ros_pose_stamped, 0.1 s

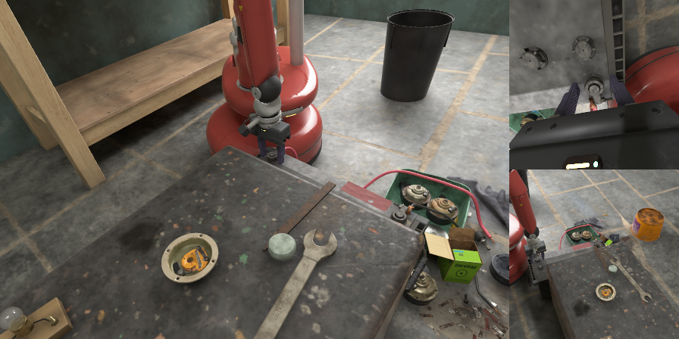R 363 2 236, 0 0 -100, -70 -72 0, 56. Camera 1099 -43 818, -76 -1 -65, 7 99 -10
pose: {position: {x: 0.3633, y: 0.0023, z: 0.2365}, orientation: {x: 0.926, y: -0.377, z: -0.001, w: 0.001}}
gripper: {position: 0.0561}

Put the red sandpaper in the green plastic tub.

pose: {position: {x: 0.3630, y: 0.0022, z: 0.2420}, orientation: {x: 0.926, y: -0.378, z: -0.002, w: 0.001}}
